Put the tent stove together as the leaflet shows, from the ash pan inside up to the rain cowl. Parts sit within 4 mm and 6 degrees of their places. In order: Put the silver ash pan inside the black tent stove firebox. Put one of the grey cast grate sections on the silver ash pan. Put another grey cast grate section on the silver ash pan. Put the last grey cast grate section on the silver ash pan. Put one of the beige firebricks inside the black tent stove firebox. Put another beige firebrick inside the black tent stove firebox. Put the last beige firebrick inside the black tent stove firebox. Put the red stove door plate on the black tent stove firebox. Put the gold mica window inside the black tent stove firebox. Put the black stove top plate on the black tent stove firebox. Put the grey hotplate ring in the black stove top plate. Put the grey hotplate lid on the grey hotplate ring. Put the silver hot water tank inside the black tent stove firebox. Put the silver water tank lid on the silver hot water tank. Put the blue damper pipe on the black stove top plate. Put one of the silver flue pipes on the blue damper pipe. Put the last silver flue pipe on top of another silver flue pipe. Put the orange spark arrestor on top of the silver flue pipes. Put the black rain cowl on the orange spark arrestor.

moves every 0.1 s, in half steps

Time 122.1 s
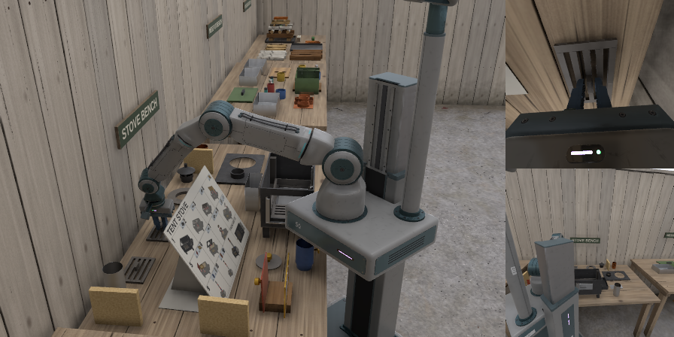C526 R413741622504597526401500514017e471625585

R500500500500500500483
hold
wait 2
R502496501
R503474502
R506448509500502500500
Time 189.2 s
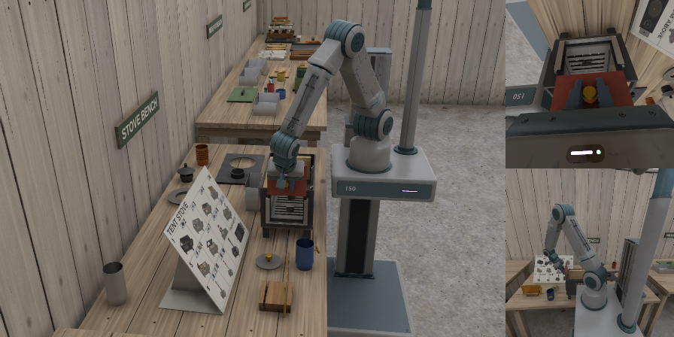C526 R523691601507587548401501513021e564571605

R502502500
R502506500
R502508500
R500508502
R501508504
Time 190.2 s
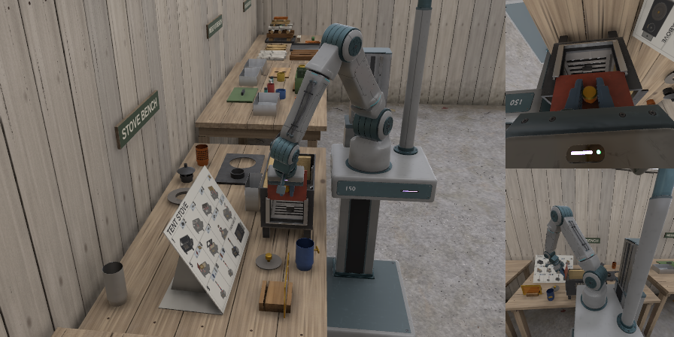C526 R524696601507587548401501513021e561574603

R502508500
R502508500
hold
hold
hold
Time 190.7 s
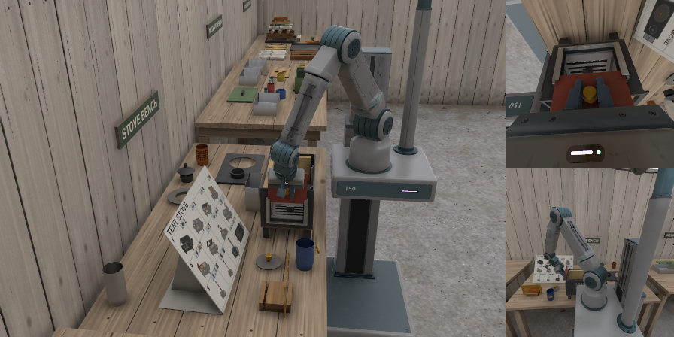C526 R524698601507587548401501513021e561575602

R500510500498500500500
R500526500
R500546500498500500500
R500562498496500501500
R500562500
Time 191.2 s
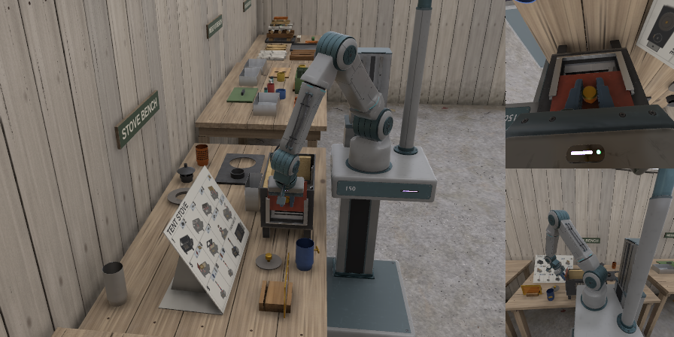C526 R524708601507588546401501514022e556580598

R500552500
R500538500
R502524500
R500510500
R500504500500500500511
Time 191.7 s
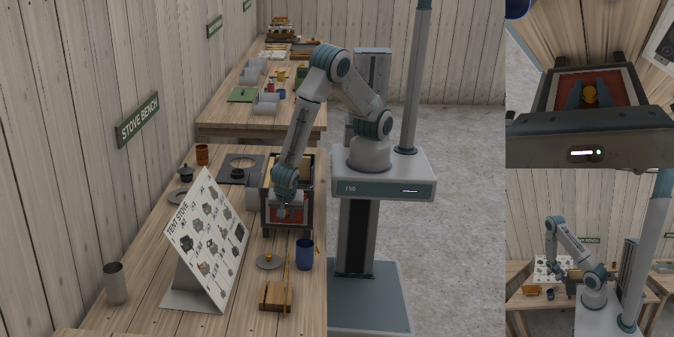C526 R524717601507589546401501514021e552586593

hold
hold
hold
R500498500
R499496496
R500490492
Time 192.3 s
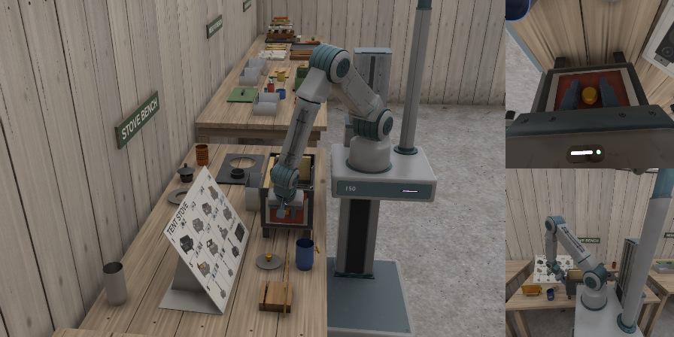C526 R524717601507589546401501514032e552586593

R501468494
R500440498
R500406502
R500388500
R500396492
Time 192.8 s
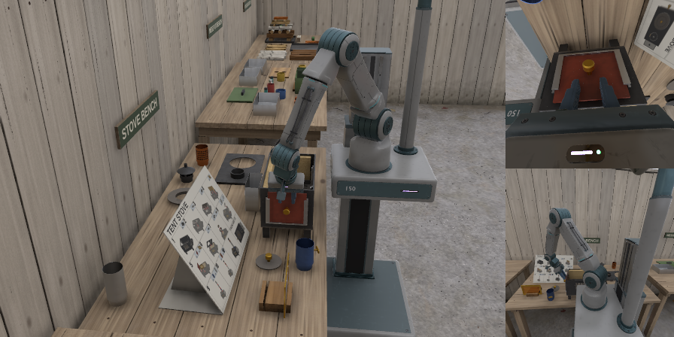C526 R524699600507589545401500514032e561574602

R499420478498500500500
R496452441492500500500
R494478407486500501497
R492500379480500503500
R493516364474500504500
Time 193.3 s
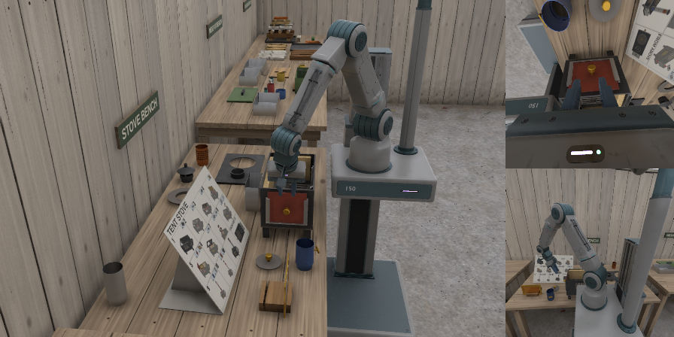C526 R522687582505593536401500513029e565572603

R494528360470500503500
R492534360468500503500
R492540360468500503500
R493544364470500503500
R493552376474500504500
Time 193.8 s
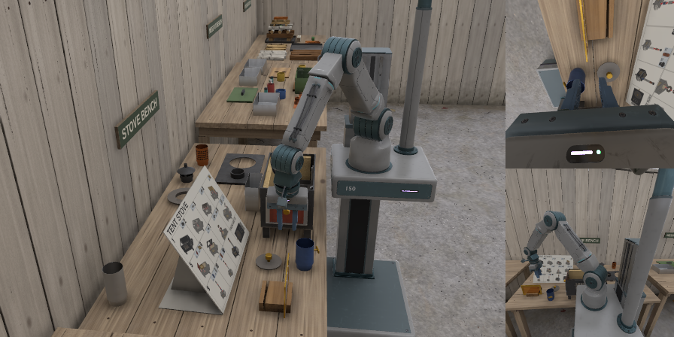C526 R520696545502599511401501513029e559582592

R493558393480500503500
R495558427488500503500
R497550460494500501500
R498530484
hold
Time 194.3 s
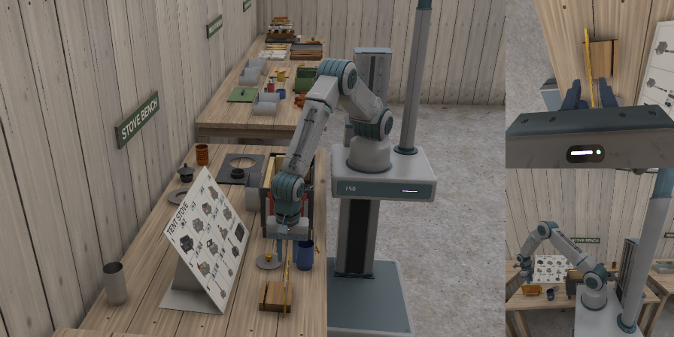C526 R519709527501600501401501513029e555593582

R500502502
hold
hold
hold
R500522498
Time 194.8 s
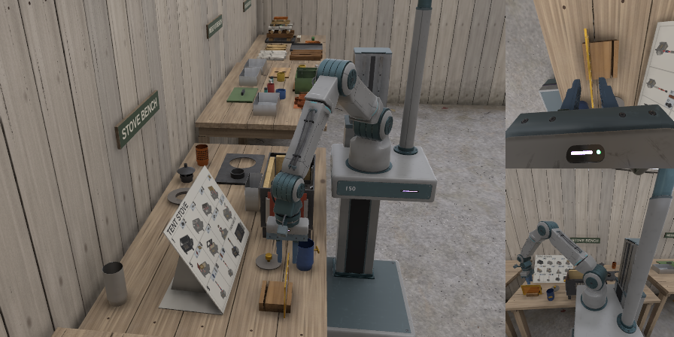C526 R519710527501600501401500513029e555593582

R499544496
R499546496
R500530500498500500484
R500514500
hold
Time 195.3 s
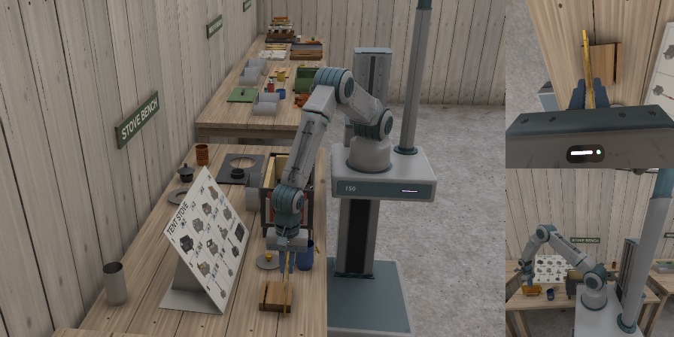C526 R518718527501600500401501513013e553598579

R500500500
R500498502500500500487
hold
R500496500
R500474500
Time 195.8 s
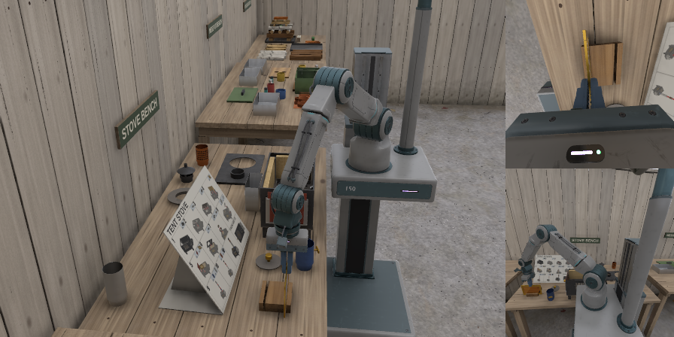C526 R519718527501600500401501513003e553598580

R502446500e507470521
R515422503500498500500
R533410509500494500500
R559406515500490500500
R581408522500486500500
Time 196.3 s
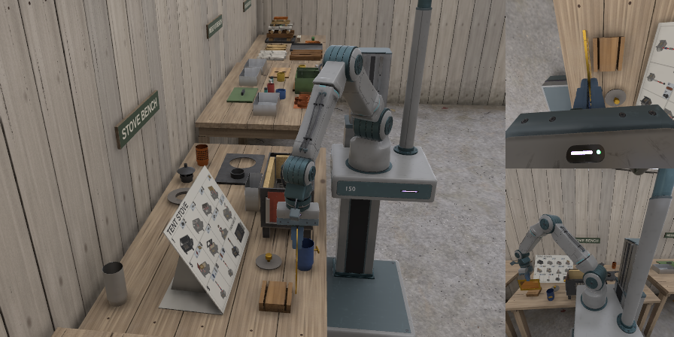C526 R528696529500600500400500508003e560585588

R594412525500482500500
R601418528501480498500
R603422527501478498500
R605426527501474498500
R605428529501472498500
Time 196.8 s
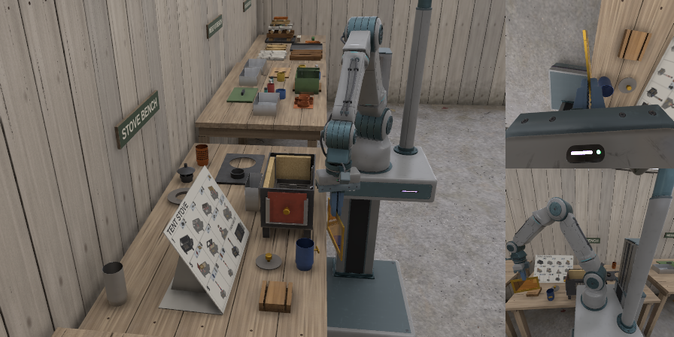C526 R555675536501600501401502487003e577568603

R607430528500474498500
R610432530500474498500
R610438530501474498500
R605450527502478500500
R596466525500482500500
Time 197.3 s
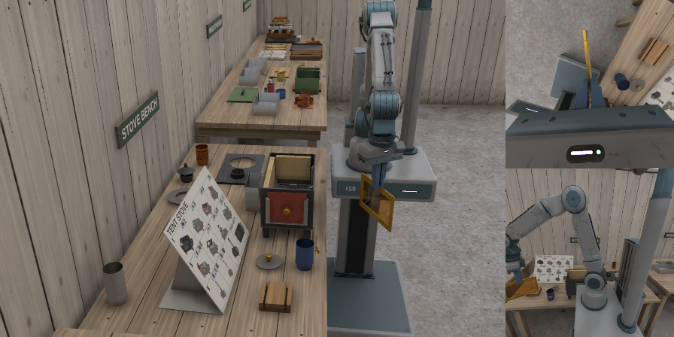C526 R583660544502600501406502465003e591559618

R574492519500488498500
R546514512
R521518503
R506506501
hold
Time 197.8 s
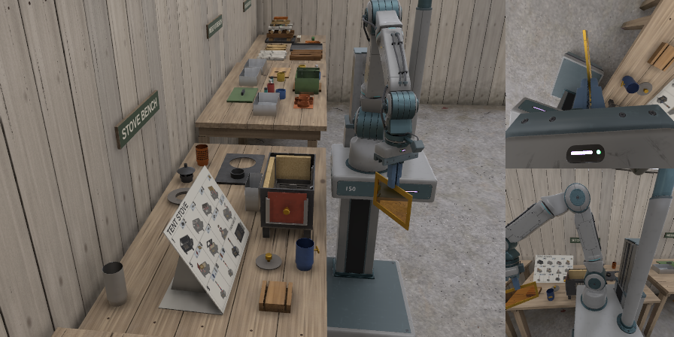C526 R592661546503600501408503462003e594558621

R498498500500498500500
hold
hold
hold
B495500494
B486500483
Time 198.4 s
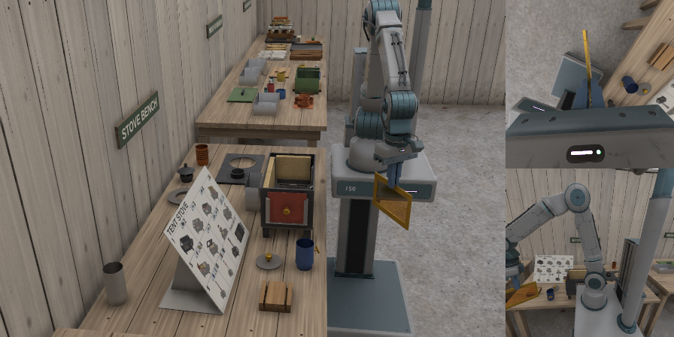C526 R592662546503600502408503461003e594558621

B475501468
R497496505500502500500 B465501456
B457502447
B450503439
B444504431
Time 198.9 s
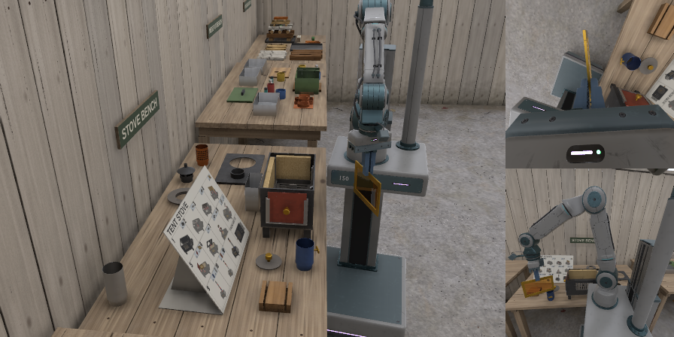C526 R577661569503600501402503478003e592558642

R498498501 B439504427
B436504424
B436505423
B437505422
B440505427
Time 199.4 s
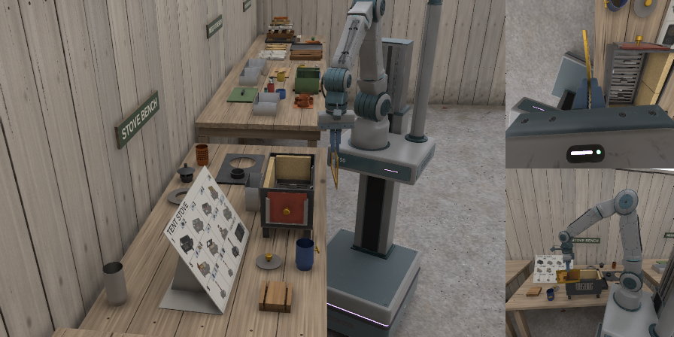C526 R561661613503600500400503507003e596558678

B444504434
B449503441
R501500499 B456503449
B465502458
B475501470
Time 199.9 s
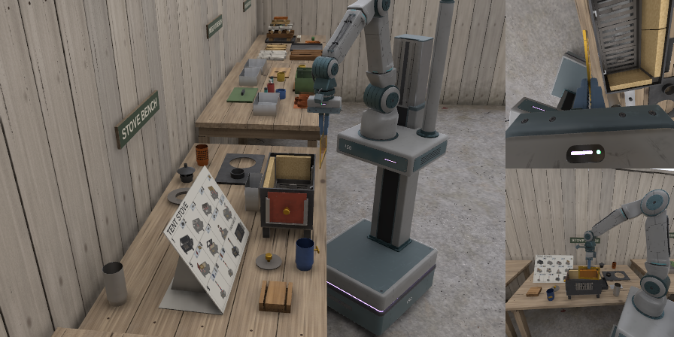C526 R558661648503600500404503528003e607558704

R500500497 B484501484
R501500496 B495501492
B506501488
B517500473
R497500500 B527500452
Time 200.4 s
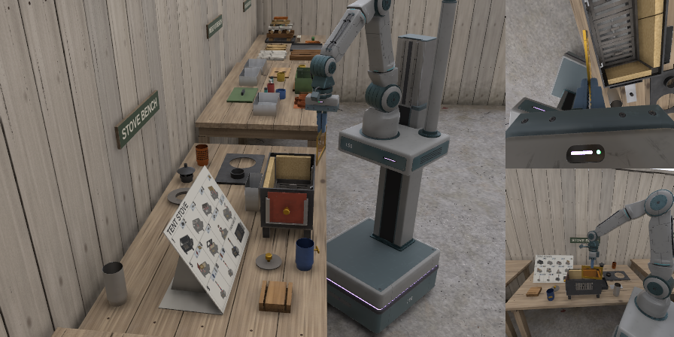C526 R555661652503600500406503533003e606558707

R496498502 B535498436
B540498428
B542497425
R499498502 B541497429
B536497435
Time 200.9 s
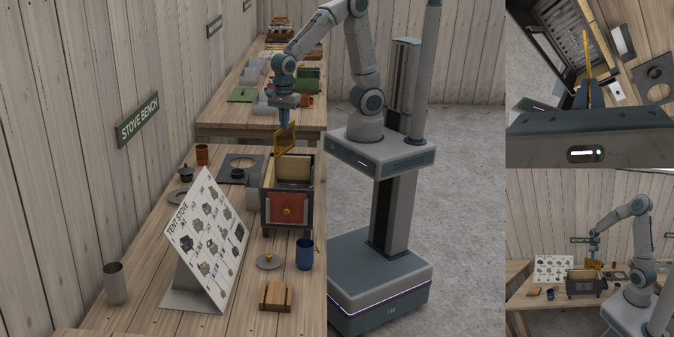C526 R522661663503600499416503555003e584558703

B529498449
R504498501 B520499465
R504498499 B510499484
hold
hold
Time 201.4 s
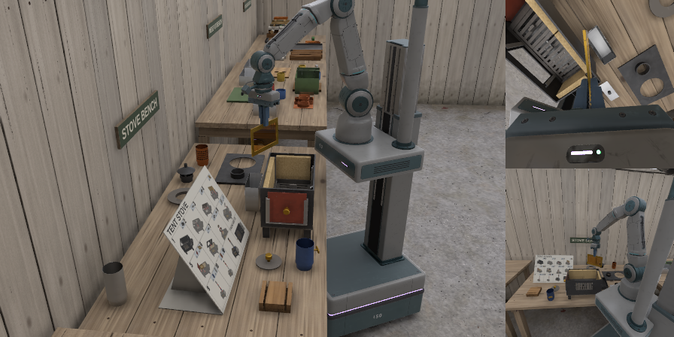C526 R507661671503600499423503564003e574558704

R501498498
hold
hold
hold
hold
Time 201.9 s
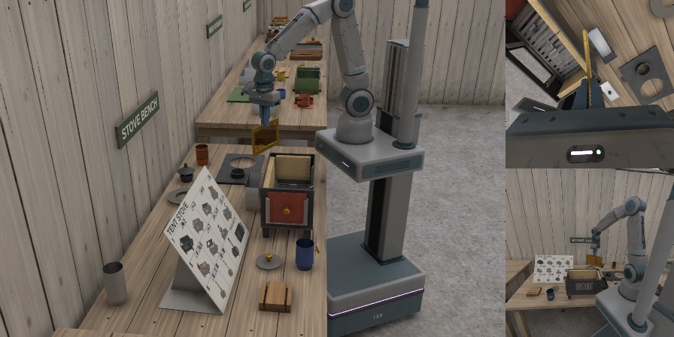C526 R508661670503600499423503563003e575558704

R513474491500498500500
R528450479500492500500
R556450459500482500500
R580470441500470500500
R594490428500460500500
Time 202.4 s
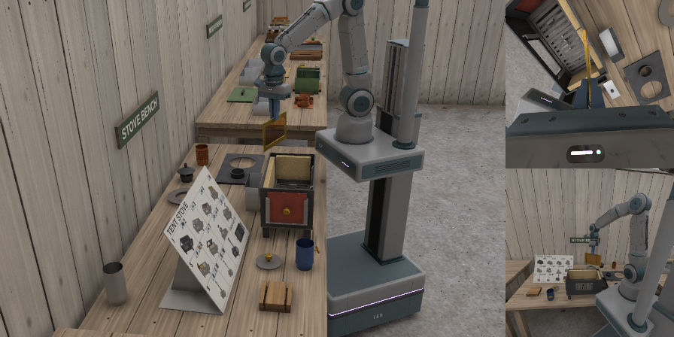C526 R519653662503600499415503553003e585556704

R599504425500456500500
R598516427500456500500
R596526428501458498500
R582538439501470498500
R562548454498480499500
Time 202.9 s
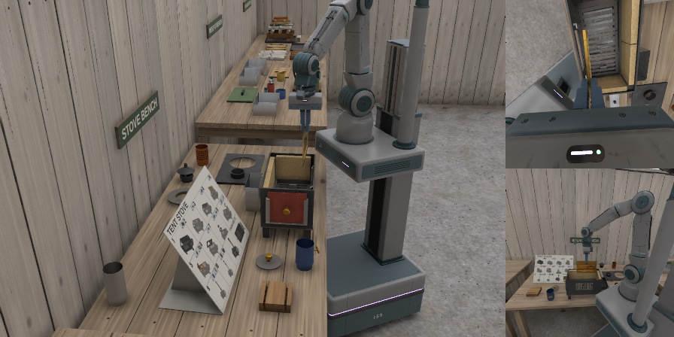C526 R544659642503600501402503518003e590556701

R533546476498490499500
R513538491
R501522498
R500506500
hold
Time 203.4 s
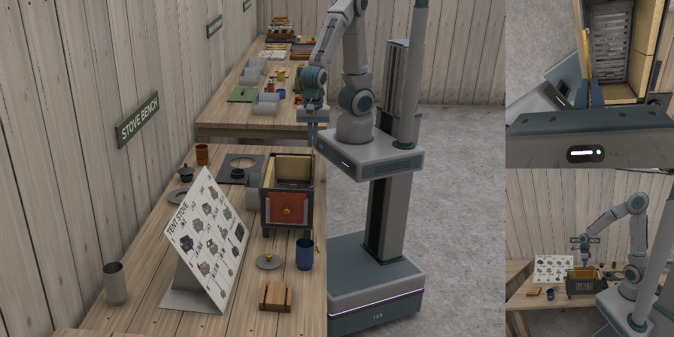C526 R548667639503600500401503514003e585557698

hold
hold
R499502502
R499506502
R499510502
R500510500
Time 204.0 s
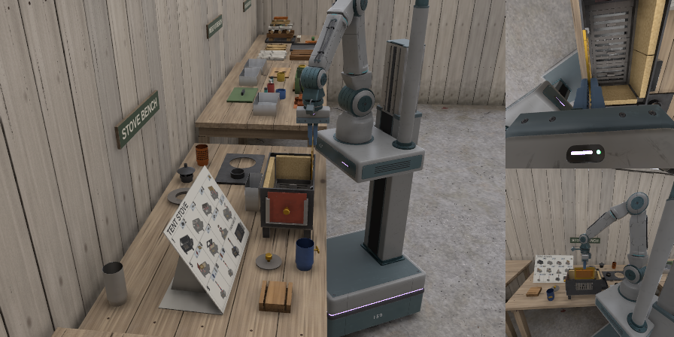C526 R548668639503600500401503514003e585557698

R500510500
R500510500
R502510501
R504510501
R504510501
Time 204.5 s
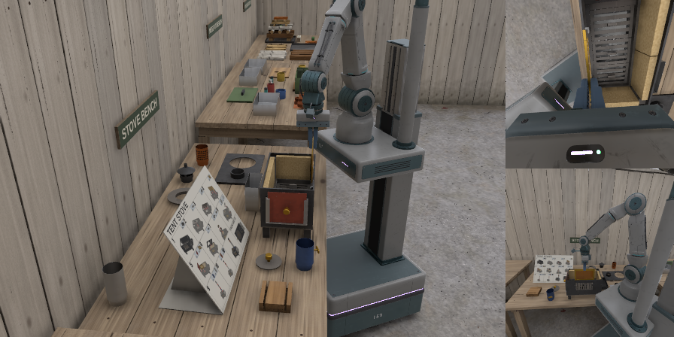C526 R548671639503600500401503514003e583557697

R502508499
R501508498
R500510500
R501510502
R502510501
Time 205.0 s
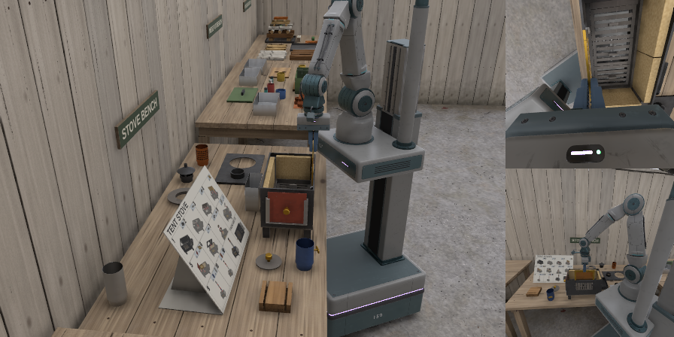C526 R549674639503600500401503514004e581558696

R500510500
R500510500
R500510500498500499500
R500508500
R500504500
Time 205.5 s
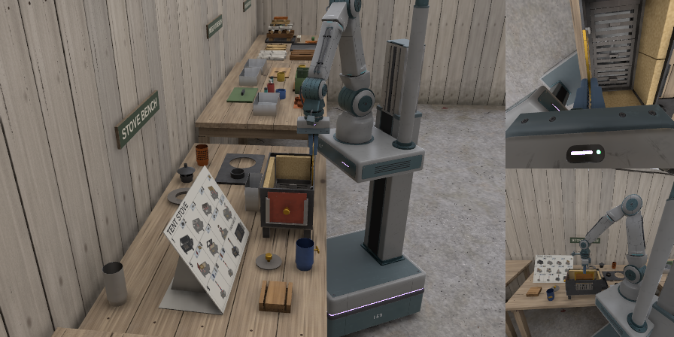C526 R549677639503600499401503514004e579558695

hold
hold
R502510501501500502500
R502522501
R502538501501500502500
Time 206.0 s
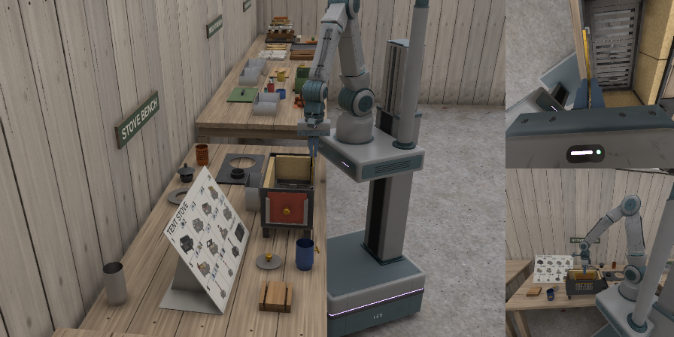C526 R549680639502600500401502514004e577559694

R502550501499500502500
R500550500499500502500
R500544500
R502532501
R502522501
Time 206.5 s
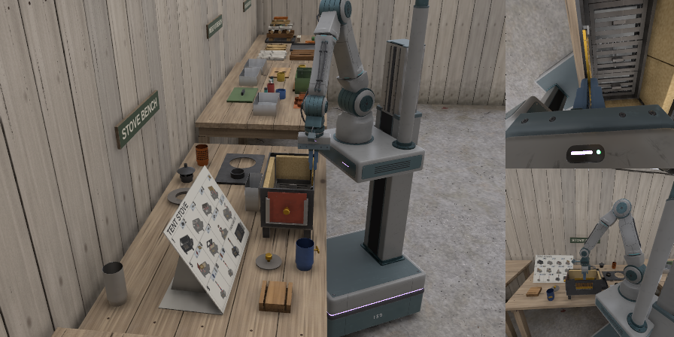C526 R549692639500600500401500514004e569563687

R500510500
R500502500500500500511
hold
hold
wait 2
R500498500
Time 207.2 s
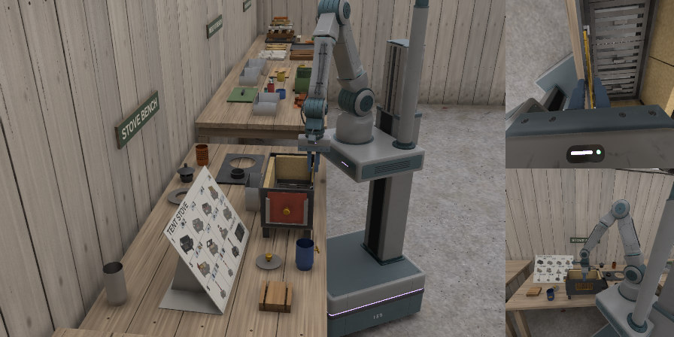C526 R549694639500600500401500514015e568563686

R500490500
R498470501
R494450507500502500500
R484440521500506500500
R472444536500510500503
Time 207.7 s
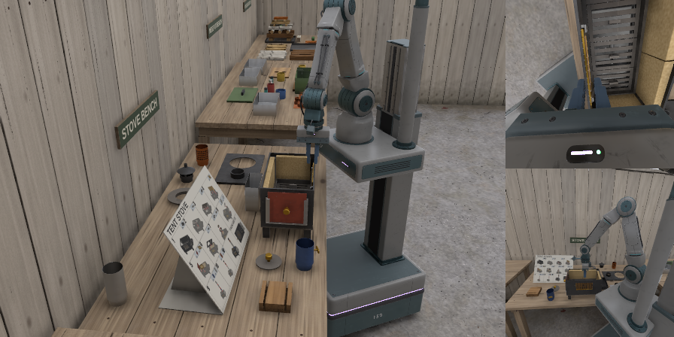C526 R548684641500600500401500516015e574560692

R454460558500520500500
R438478577500530500500
R429494589500540500500
R426506592500546500500
R426516592502548501500
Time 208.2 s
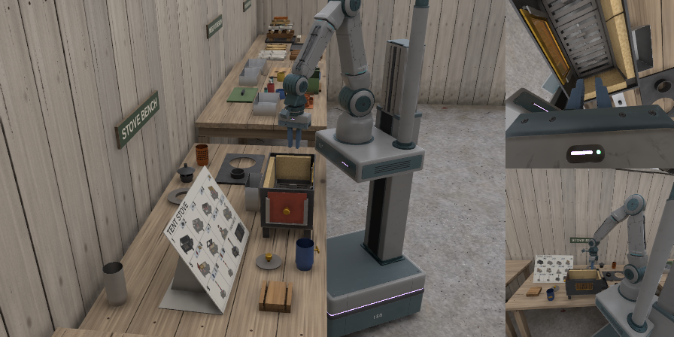C526 R532679661500600499410501544018e579558701

R428522591502550501500
R429526589500552500500
R429528587500554500500
R432530585502554501500
R432532585502554501500
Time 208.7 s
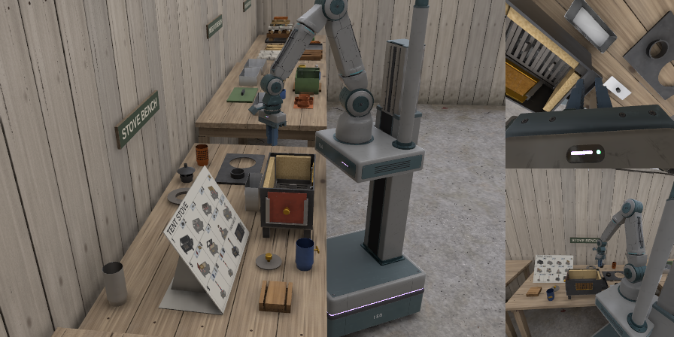C526 R513686685501600500442501581018e566561704

R432536585502552501500
R432542585500550500500
R432546583500548500500
R432552583502548501500
R432562583501544502500e423550531
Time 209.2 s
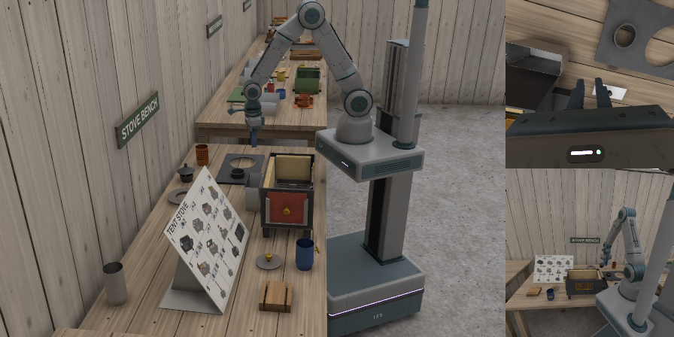C526 R495698708501600500485500599018e548570709

R435570580499538502500
R443578574500530500500
R451586561500522500500
R463590544501516502500
R473588530501510502500
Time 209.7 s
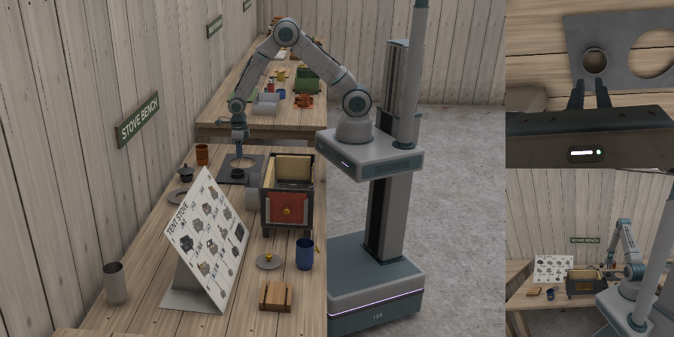C526 R481720726501600500512500599018e528587719

R485574517
R494556509500502500500
R499528502
hold
R501500498
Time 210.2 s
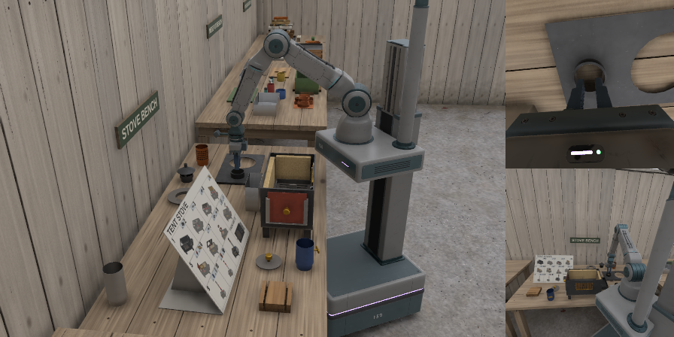C526 R479732728501600500514500599018e521596721

hold
R500504500
R500518500
R500534500
R500538500
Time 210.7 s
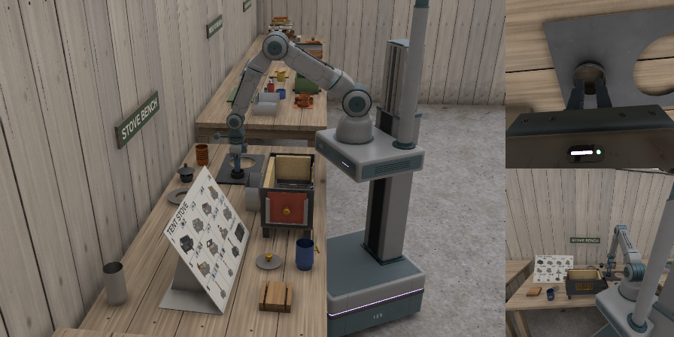C526 R479736728501600500514500599018e519599721

R500534500
R500526500
R500520500
R498512499
R500506500500500500531
